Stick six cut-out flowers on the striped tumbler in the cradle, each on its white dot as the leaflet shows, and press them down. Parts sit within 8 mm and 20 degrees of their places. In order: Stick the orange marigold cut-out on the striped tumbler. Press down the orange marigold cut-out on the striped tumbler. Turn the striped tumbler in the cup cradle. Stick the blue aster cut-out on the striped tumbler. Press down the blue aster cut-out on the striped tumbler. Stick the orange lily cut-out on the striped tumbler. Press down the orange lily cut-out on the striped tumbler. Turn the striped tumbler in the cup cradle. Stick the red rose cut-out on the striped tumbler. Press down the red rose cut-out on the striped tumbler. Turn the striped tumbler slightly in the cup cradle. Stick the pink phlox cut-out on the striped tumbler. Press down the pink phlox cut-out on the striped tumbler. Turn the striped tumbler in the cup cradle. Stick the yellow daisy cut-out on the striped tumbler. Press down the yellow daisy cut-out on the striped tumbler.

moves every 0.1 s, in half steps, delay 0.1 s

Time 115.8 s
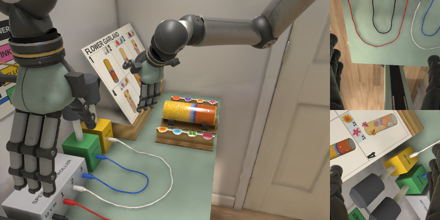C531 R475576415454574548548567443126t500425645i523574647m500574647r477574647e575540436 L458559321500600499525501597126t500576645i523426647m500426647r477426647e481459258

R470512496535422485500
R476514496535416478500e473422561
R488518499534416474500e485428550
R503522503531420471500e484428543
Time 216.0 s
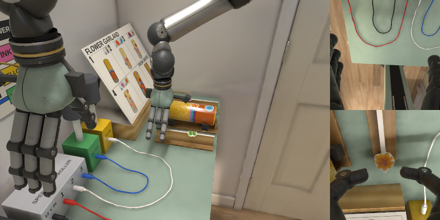C531 R496618424500600500475500403042t500468629i523601631m500528630r477601631e556513453 L458559321500600499525501597126t500576645i523426647m500426647r477426647e481458258

R502508499
hold
R502498499
R502500499
R501510496
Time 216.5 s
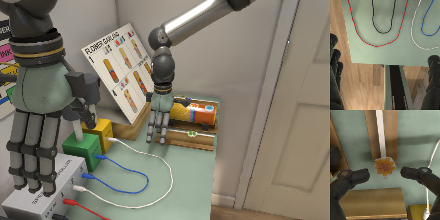C531 R496621424500600500475500403041t500470629i523601631m500529630r477601631e556514452 L458559321500600499525501597126t500576645i523426647m500426647r477426647e481458258

R499520496
R501516496
R502508499
hold
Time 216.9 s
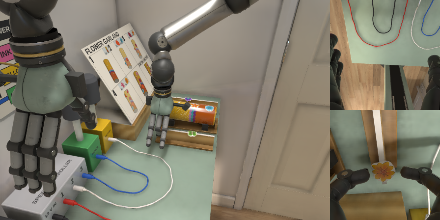C531 R496624423500600500475500403041t500470629i523601631m500529630r477601631e556516450 L458559321500600499525501597126t500576645i523426647m500426647r477426647e481458258

hold
Rt500502500i500502498m500498500r500502498
Rt500505500m500495500
Rt500505500
Ri500502498m500495500
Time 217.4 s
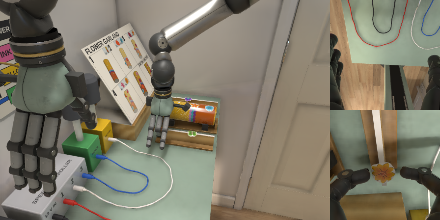C531 R496625423500600500475500403038t500471629i523601631m500527630r477600631e556516450 L458559322500600499525501597126t500576645i523426647m500426647r477426647e481458258

Rt500498500m500495500
Rt500498500m500495500
Rm500495500
Rm500495500
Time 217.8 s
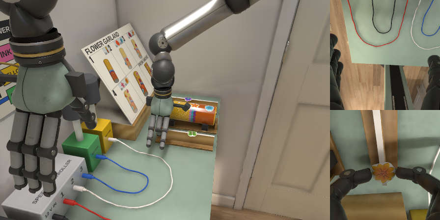C531 R496625423500600500475500403031t500472629i523600631m500521630r477600632e556516450 L458559322500600499525501597126t500576645i523426647m500426647r477426647e481458258

Rt500502499m500499499
Rt500503499i500501499m500499499r500501499
Rt500504499i500499500m500498499r500499500
Ri500499501
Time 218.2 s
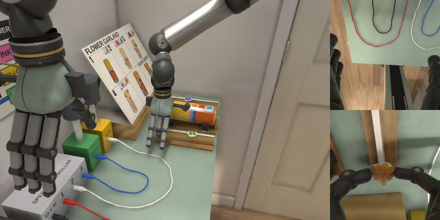C531 R496625423500600500475500403029t500473629i523600632m500519630r477599632e556516450 L458559321500600499525501597126t500576645i523426647m500426647r477426647e481458258

hold
Rt500502500r500502498
Ri500501499
hold
Rt500501500
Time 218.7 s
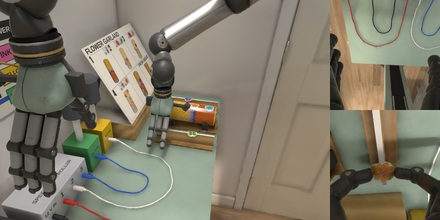C531 R496624423500600500475500403027t500474629i523598633m500519630r477594636e556516450 L458559321500600499525501597126t500576645i523426647m500426647r477426647e481458258

Ri500499500
R502498499i500499501r500505496
Ri500499501m500498500
hold
Ri500500499m500499500
R501496498i500501499
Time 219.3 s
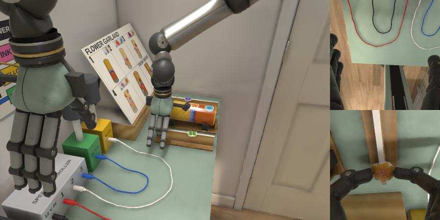C531 R496624423500600500475500403027t500474629i523597634m500519630r477596635e556516450 L458559321500600499525501597126t500576645i523426647m500426647r477426647e481458258

R501494498i500500499
R500490500t500502500m500498500
R502482501
R502460499i500501500r500503498
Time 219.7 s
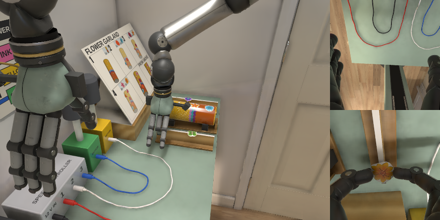C531 R496623423500600500475500403026t500475629i523597633m500518630r477597634e556516450 L458559322500600499525501597126t500576645i523426647m500426647r477426647e481458258

R504436501502500499500
R508420510t500502499m500498499e500462525
R516420525502500499500
R530440550502500499500
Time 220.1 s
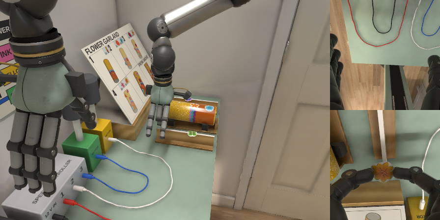C531 R496611424500600501475501403025t500475629i523598633m500518631r477599632e557510455 L458559321500600499525501597126t500576645i523426647m500426647r477426647e481458258

R541464571502500499500i500500499r500499500
R546482583502500499500
R545494580502500499500i500500499r500499501
R542498574502500499500t500501500
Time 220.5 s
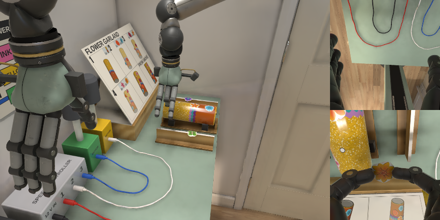C531 R504602438500600503475503403023t500476629i523597633m500517630r477598633e567503463 L458559321500600499525501597126t500576645i523426647m500426647r477426647e481458258

R535498561502500499500m500499500
R521498537t500501500i500501500
Rm500499500r500500499
Ri500500501m500499500r500501499
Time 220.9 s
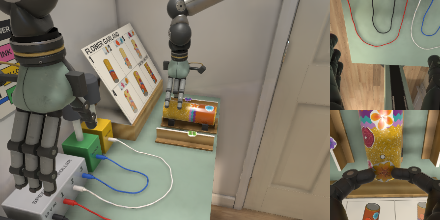C531 R511602452501600504475504403021t500477629i523598632m500516630r477598633e575500467 L458559322500600499525501597126t500576645i523426647m500426647r477426647e481459258

R501498496502500501500t500501500r500500499
Rm500499500r500500501
Rt500501500i500501499m500499500
Rt500501500
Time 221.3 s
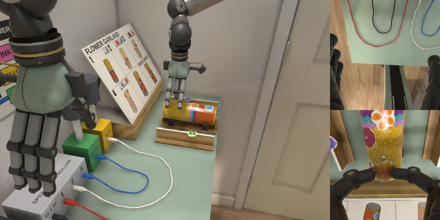C531 R511602452501600505475505403019t500478629i523598633m500515630r477598633e575500467 L458559322500600499525501597126t500576645i523426647m500426647r477426647e481459258

Rm500499500
Rt500501500
Rt500501500m500499500
Rt500502500
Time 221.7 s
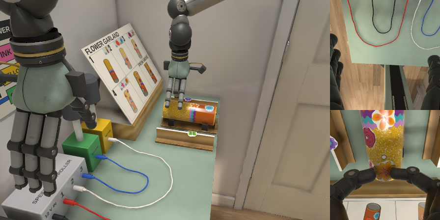C531 R512602452501600505475505403018t500478629i523598634m500514630r477598633e575500467 L458559322500600499525501597126t500576645i523426647m500426647r477426647e481459258

R502508501496500501500m500499500
R501524502487500503500
R503532505482500506500m500499500
R503486497506500500500
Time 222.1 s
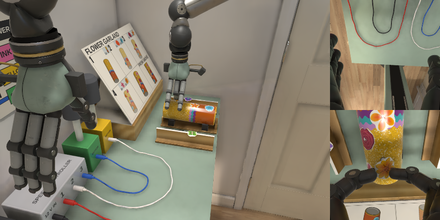C531 R511606452500600498475498403015t500480629i523598634m500513630r477598633e576500467 L458559322500600499525501597126t500576645i523426647m500426647r477426647e481459258

Rm500499500
Rt500501499
Rr500500499
R501498498t500501500m500499500
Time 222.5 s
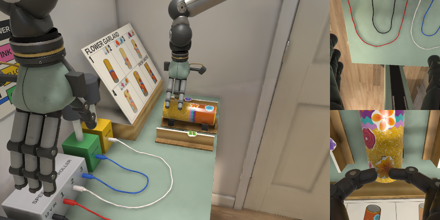C531 R512603452501600503475503403014t500480629i523597634m500512630r477598634e576500467 L458559321500600499525501597126t500576645i523426647m500426647r477426647e481459258

Rt500501500
Rr500501500
Rt500504500i500505495m500498501r500506496
Rt500506500m500496501
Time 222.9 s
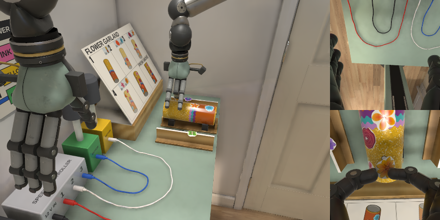C531 R512603452501600503475503403012t500481629i523598634m500511630r477599632e576500467 L458559322500600499525501597126t500576645i523426647m500426647r477426647e481459258

hold
Rt500505500m500495500
Rt500504500m500495500
Rt500504500
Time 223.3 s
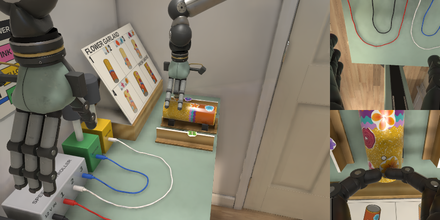C531 R511603452501600503475503403002t500487629i523598633m500507631r477602630e576500467 L458559322500600499525501597126t500576645i523426647m500426647r477426647e481459258

Rt500504500m500498500
R502500499496500501500t500504500
R504502501491502504500t500505500
R505504503484504504500t500500499i500504497m500498498
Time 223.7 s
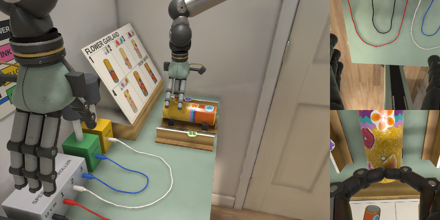C531 R512604452500600501475501403000t500490629i523598633m500505631r477602630e576500467 L458559322500600499525501597126t500576645i523426647m500426647r477426647e481459258

R505506505478504506500t500500499i500503497m500497498r500499501
R504508507473504509500i500502498
R506510508470504511500r500498501
R504510507468504510500i500498502
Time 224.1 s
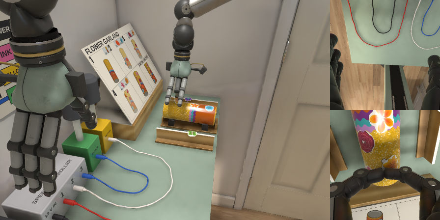C531 R512606453495599484473483405000t500490629i523600631m500505631r477601630e581499469 L458559322500600499525501597126t500576645i523426647m500426647r477426647e481459258

R506512508468506510500m500498499r500499501
R505512505470506511500r500498502
R505510505470504511500i500500499
R505510503473504509500i500501499r500499501
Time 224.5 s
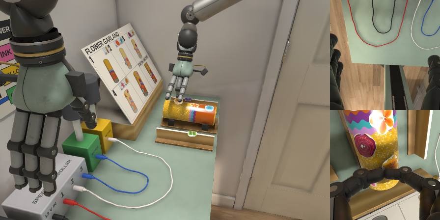C531 R513609455486591461471459413000t500490629i523599633m500505631r477599632e584501469 L458559322500600499525501597126t500576645i523426647m500426647r477426647e481459258

R504508501480504507500i500501499
R502504499486502507500i500499501
R501500496491502504500r500501499
R503500497493502502500
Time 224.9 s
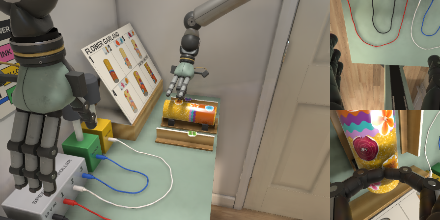C531 R513610455481584449472446421000t500490629i523599632m500505631r477599632e583504467 L458559322500600499525501597126t500576645i523426647m500426647r477426647e481459258

hold
hold
hold
R502500501t500502499i500499501m500497499r500501499
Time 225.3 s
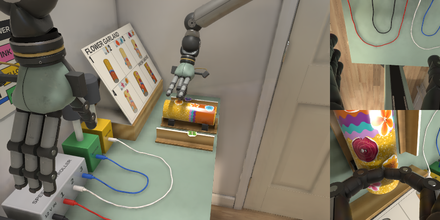C531 R513610455480583447472444422000t500490629i523598633m500505631r477598633e583504467 L458559322500600499525501597126t500576645i523426647m500426647r477426647e481459258

R501500502i500498501
R502500501
R502502501r500503498
R502500499t500501499i500502498m500499499r500504497
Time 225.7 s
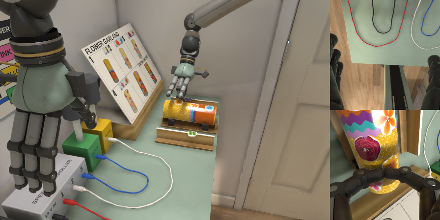C531 R513611456480583447472444422000t500490629i523596635m500504631r477596635e583505467 L458559322500600499525501597126t500576645i523426647m500426647r477426647e481459258

R501498496t500500499i500505496m500503499
Rt500499500i500506496m500505500r500504496
Rm500505500
Ri500503498r500504496
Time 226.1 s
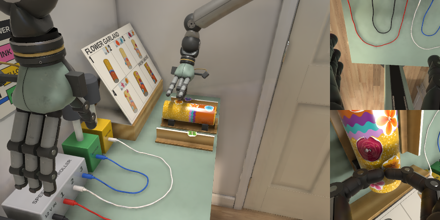C531 R513611456480583447472444422000t500490629i523601630m500508631r477599632e582505467 L458559322500600499525501597126t500576645i523426647m500426647r477426647e481459258

R501496496502500501500t500499500r500503498
R502496494504500499500t500496500m500504500
R500494492511500497500r500504497
R500496492520500495500r500502498
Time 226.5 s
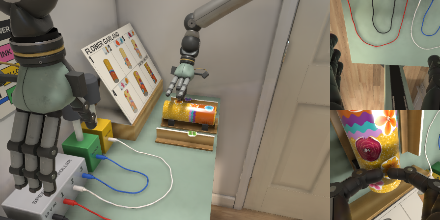C531 R513611455481584449472446421006t500488629i523603629m500511631r477601631e583504467 L458559322500600499525501597126t500576645i523426647m500426647r477426647e481459258

R502496492524500494500t500498500
R502496492526500495500
R499498496526500495500r500502498
R499498496518500494500r500503497
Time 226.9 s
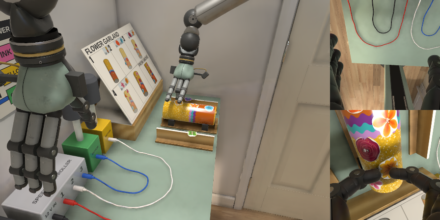C531 R513611455484593466470462412010t500485629i523602629m500513631r477600631e586502468 L458559322500600499525501597126t500576645i523426647m500426647r477426647e481459258

R501498496509500496500
R501498498504500499500
hold
hold
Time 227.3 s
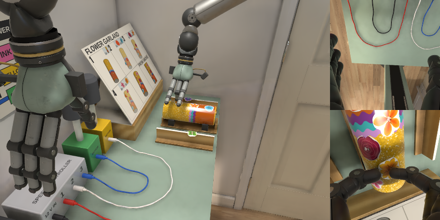C531 R512611455486595472469469410011t500485629i523602629m500513631r477600631e585502468 L458559322500600499525501597126t500576645i523426647m500426647r477426647e481459258

hold
R503498497
R503500497
hold
R501502498
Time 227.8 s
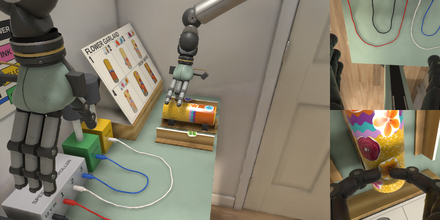C531 R513611455486595472469469410011t500485629i523602629m500513631r477600631e585502468 L458559322500600499525501597126t500576645i523426647m500426647r477426647e481459258

R501502498
R503502497
R503500497
R502500499
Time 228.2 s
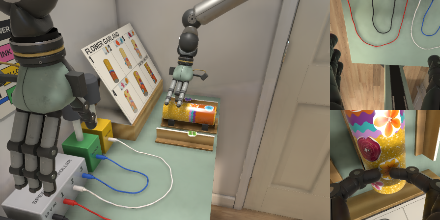C531 R513612455486595472469469410011t500485629i523602629m500513631r477600631e585502468 L458559322500600499525501597126t500576645i523426647m500426647r477426647e481459258

R501502498
hold
R502498499
hold
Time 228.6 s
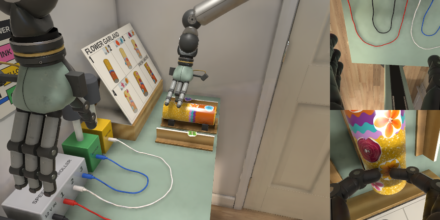C531 R513613455486595472469469410011t500485629i523602629m500513630r477600631e585502468 L458559322500600499525501597126t500576645i523426647m500426647r477426647e481459258

R501498498
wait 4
R501500496t500498500m500502500
R502500499t500497500m500503500
R504500501t500498500m500503501
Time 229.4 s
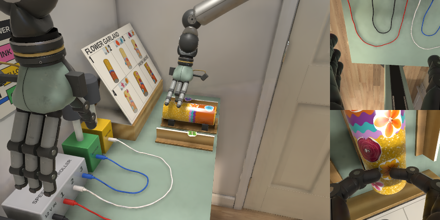C531 R513613455486595472469469410011t500485629i523602629m500513630r477600631e585502468 L458559322500600499525501597126t500576645i523426647m500426647r477426647e481459258

R505502503t500495500m500506501
R505502505t500498500m500504501
R505502505t500495500m500507501
R503502503t500498500m500504501
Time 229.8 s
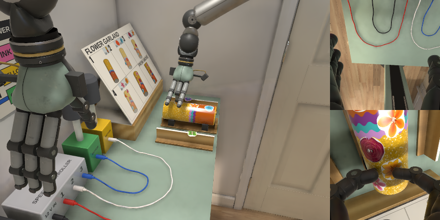C531 R513613456486595472469469410020t500481629i523602629m500518630r477600631e585502468 L458559322500600499525501597126t500576645i523426647m500426647r477426647e481459258

R503502503t500495501m500506501
R503502503t500494501m500508501
hold
hold
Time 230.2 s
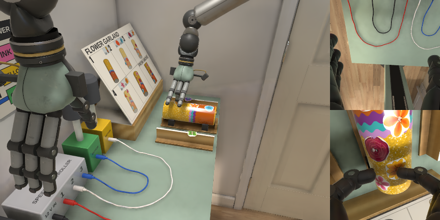C531 R513613457486595472469469410029t500477629i523602629m500524630r477600631e585502468 L458559322500600499525501597126t500576645i523426647m500426647r477426647e481459258

R503496497t500498500
R501492496t500498500m500503501
R500486494t500496500
R500484492t500496500m500500499
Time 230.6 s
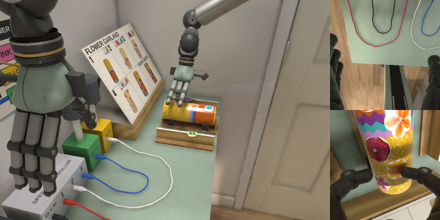C531 R514613457486595472469469410037t500474629i523602629m500529631r477600631e585502468 L458559322500600499525501597126t500576645i523426647m500426647r477426647e481459258

R500488494
hold
hold
hold
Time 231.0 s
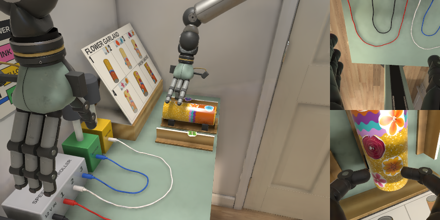C531 R513611456486595472469469410041t500470629i523602629m500529630r477600631e586501469 L458559322500600499525501597126t500576645i523426647m500426647r477426647e481459258

R498490483502496499500
R494482467507492496500
R490482462507492496500
R491490462507492496500
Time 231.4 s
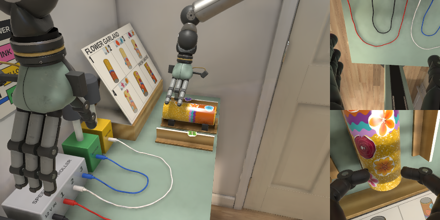C531 R512609452489596474472472408041t500470629i523602629m500529630r477600631e585501469 L458559322500600499525501597126t500576645i523426647m500426647r477426647e481459258

R491496462506492493500
R492502467506492493500
R496506478
R500508492
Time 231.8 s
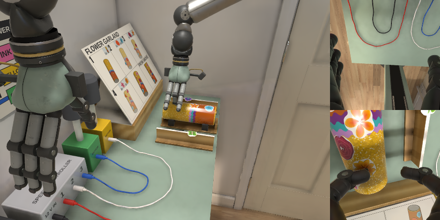C531 R510609445494597478476478406041t500470629i523602629m500529630r477600631e580503467 L458559322500600499525501597126t500576645i523426647m500426647r477426647e481459258

R502508499
R502508499
hold
hold
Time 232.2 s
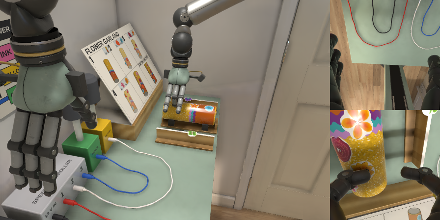C531 R510611445494598479476478406040t500471628i523602629m500529630r477600631e579504466 L458559322500600499525501597126t500576645i523426647m500426647r477426647e481458258

Rt500498502
hold
R501500496
R503488497
R503472497t500496502m500502500
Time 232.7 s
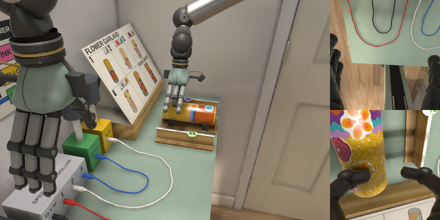C531 R510610445495598479476478405041t500471628i523602629m500529630r477600631e579504466 L458559322500600499525501597126t500576645i523426647m500426647r477426647e481459258

R501452498504500501500t500493503m500505503
R503438497509500498500t500491507m500508508
R513430497511500497500t500490511m500510512
R526428497511500497500t500491513m500511513
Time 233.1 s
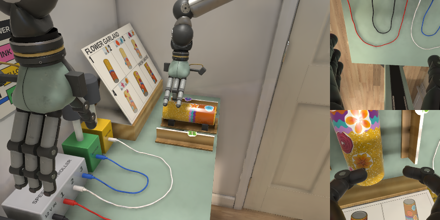C531 R510602445495598482476481405051t500465632i523602629m500534634r477600631e581500468 L458559322500600499525501597126t500576645i523426647m500426647r477426647e481459258

R546432500513500497500t500490509m500511509
R562442502514500495500t500490505m500510504
R570450502514500495500t500489501m500510501
R568458502511500497500t500489500m500511500
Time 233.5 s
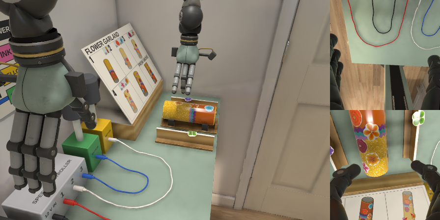C531 R519588446497600491475491404078t500452645i523602629m500548646r477600631e588492472 L458559322500600499525501597126t500576645i523426647m500426647r477426647e481459258

R564464501511500497500t500488500m500511500
R556470500509498496500t500488500m500511500
R532482498t500488500m500511500
R511492499t500487500m500512500
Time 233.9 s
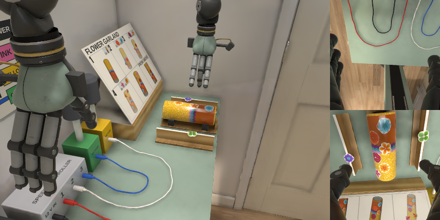C531 R533580447499600500476500403105t500438645i523602629m500561647r477600631e597485474 L458559322500600499525501597126t500576645i523426647m500426647r477426647e481459258

Rt500490500m500510500
Rt500494500
Rt500497500
R503498497
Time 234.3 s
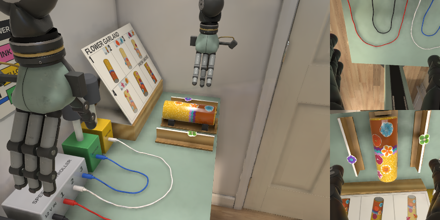C531 R534579447500600500476500403126t500426645i523602629m500574647r477600631e598485474 L458559322500600499525501597126t500576645i523426647m500426647r477426647e481459258

hold
hold
hold
hold
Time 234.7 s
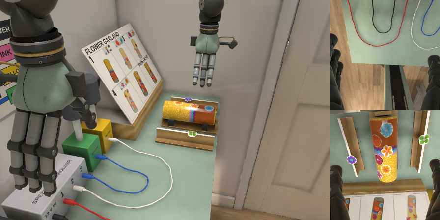C531 R534579447500600500476500403126t500424645i523602629m500574647r477601631e598485474 L458559322500600499525501597126t500576645i523426647m500426647r477426647e481459258

hold
hold
hold
hold
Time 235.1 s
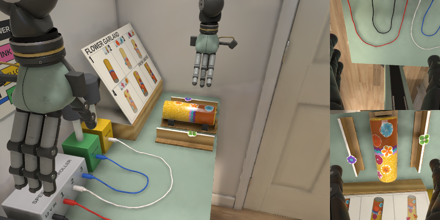C531 R534579447500600500476500403126t500424645i523602629m500574647r477601631e598485474 L458559322500600499525501597126t500576645i523426647m500426647r477426647e481459258

hold
hold
hold
hold
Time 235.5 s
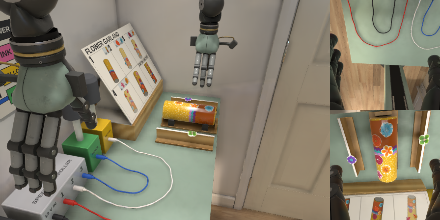C531 R534579447500600500476500403126t500424645i523602629m500574647r477601631e598485474 L458559322500600499525501597126t500576645i523426647m500426647r477426647e481459258

done
